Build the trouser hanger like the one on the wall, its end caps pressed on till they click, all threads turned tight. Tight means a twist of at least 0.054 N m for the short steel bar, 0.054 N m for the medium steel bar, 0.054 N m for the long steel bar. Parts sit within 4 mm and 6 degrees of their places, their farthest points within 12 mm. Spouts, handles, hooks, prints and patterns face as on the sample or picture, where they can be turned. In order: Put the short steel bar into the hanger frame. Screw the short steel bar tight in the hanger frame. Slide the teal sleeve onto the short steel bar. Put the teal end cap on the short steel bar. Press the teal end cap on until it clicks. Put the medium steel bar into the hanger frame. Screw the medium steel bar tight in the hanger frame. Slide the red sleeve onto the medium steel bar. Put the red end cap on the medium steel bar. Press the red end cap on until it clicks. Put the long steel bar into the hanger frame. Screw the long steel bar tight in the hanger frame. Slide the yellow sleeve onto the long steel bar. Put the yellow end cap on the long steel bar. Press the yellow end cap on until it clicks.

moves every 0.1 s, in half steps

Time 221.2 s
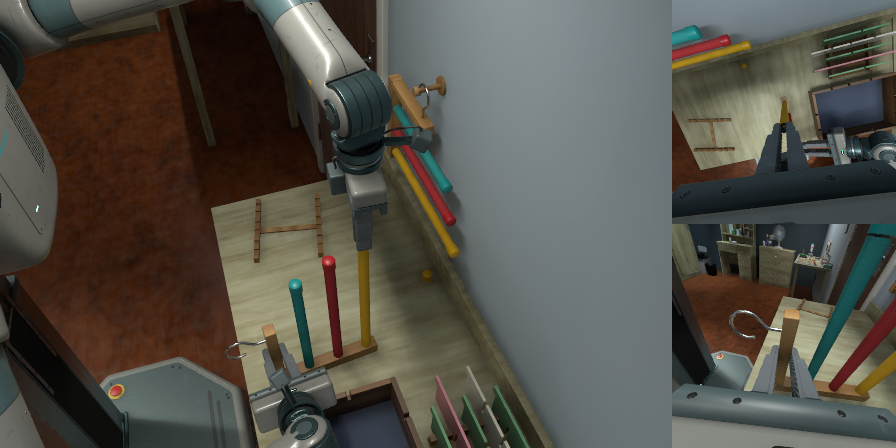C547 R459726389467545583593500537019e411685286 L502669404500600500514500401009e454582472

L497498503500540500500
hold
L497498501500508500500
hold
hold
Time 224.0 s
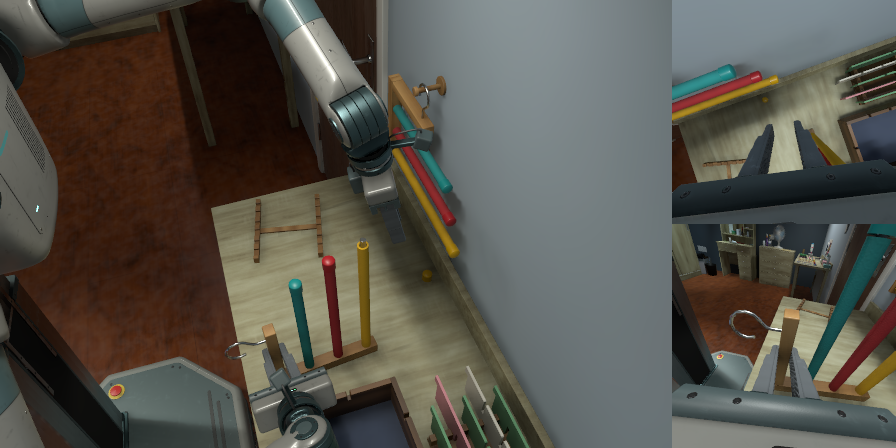C547 R459726389467545583593500537019e411685286 L518690427524597505511502401036e454590486

L531624551503490480500
L531624551503490480500
L531624551501490479500
L531624551501490479500e497610509
L529620550502490482500e494618504
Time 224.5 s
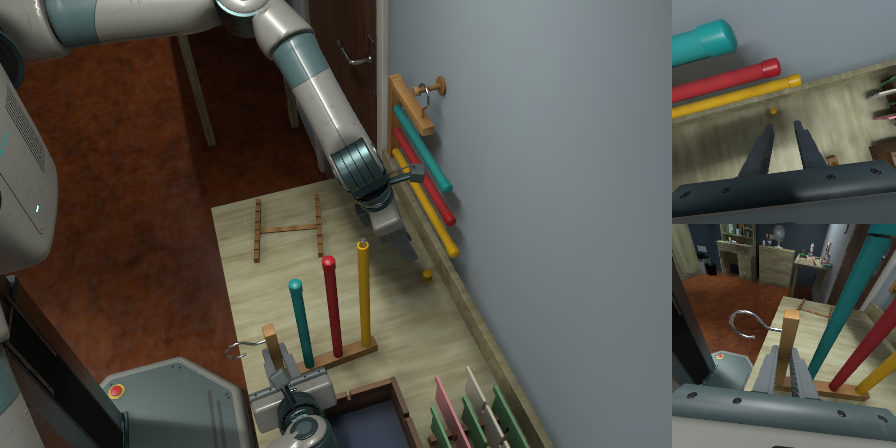C547 R459726389467545583593500537019e411685286 L525716437537593509519502402036e455608487

L528616548502490482500
L526600543501490484500e485608501
L520582534501492485500e483596501
L514558526501494490500e486572497
L508536520
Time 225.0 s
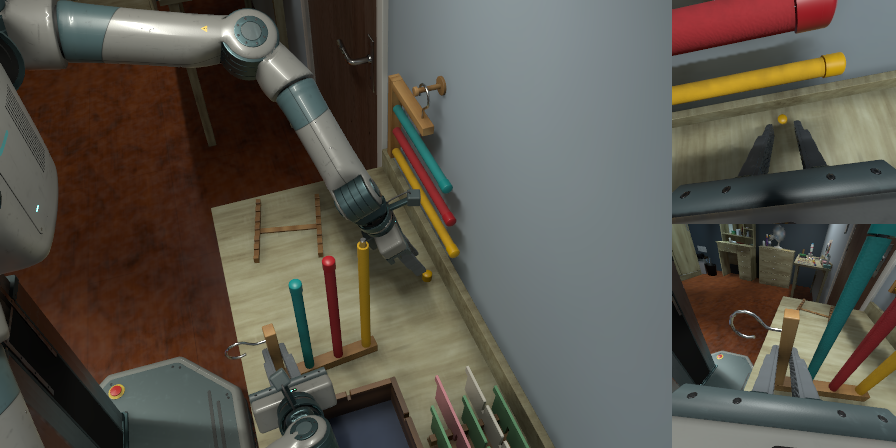C547 R459726389467545583593500537019e411685286 L531737445545588513526500403036e452629488

L502518511501498496500
hold
hold
hold
L504506501
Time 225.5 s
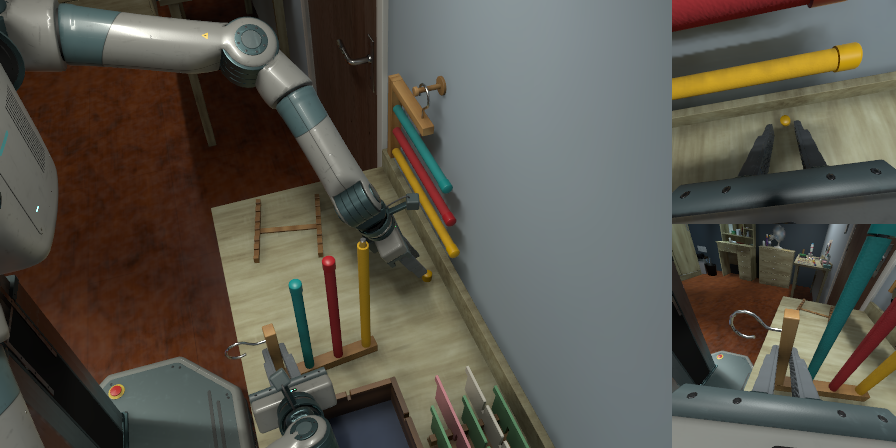C547 R459726389467545583593500537019e411685286 L531740447546588514527501404036e451631488

L510518501
L516532503
L520540505
L520540505
L519536506
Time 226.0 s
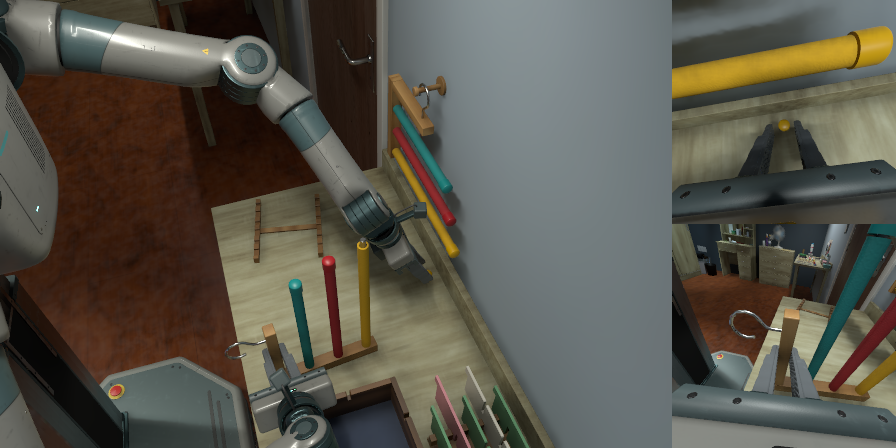C547 R459726389467545583593500537019e411685286 L535747447546588514527501404036e451637483

L513528505
L509520503
L503510503
hold
L497500501
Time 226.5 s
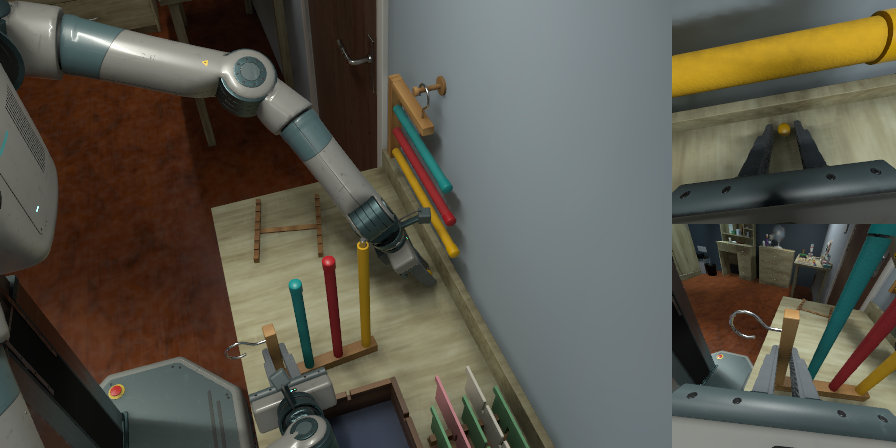C547 R459726389467545583593500537019e411685286 L537751448546588514527501404036e449642480

L497498501501500498464
hold
hold
L497498501
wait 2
L494490500
L488482498
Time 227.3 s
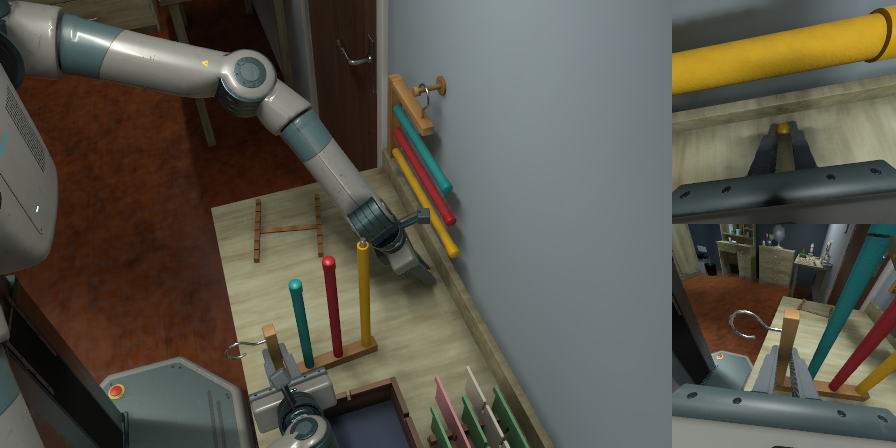C547 R459726389467545583593500537019e411685286 L537751448547587514527501404021e449642480

L480462495
L471446492500502500500
L465422484499506502500
L460404474499512502500
L461388466499518502500
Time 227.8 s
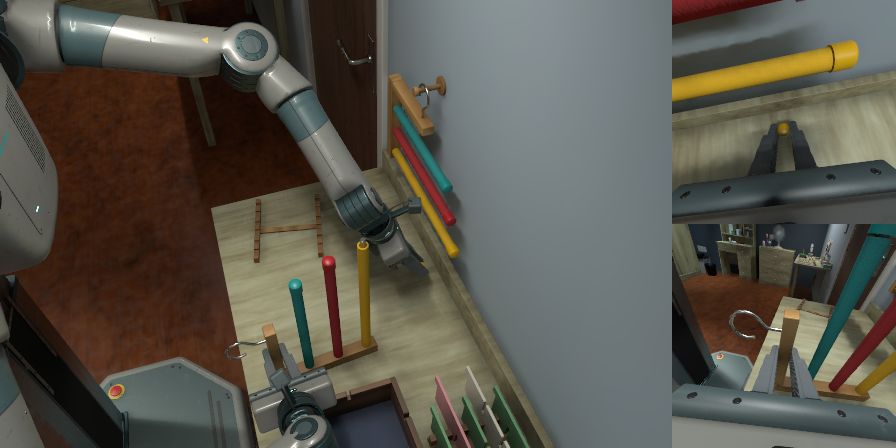C547 R459726389467545583593500537019e411685286 L532739445548587512524501403021e452631487

L461380459500522500500
L462376456500526500500
L464372452500528500500
L464370450499530502500
L463370447499530502500
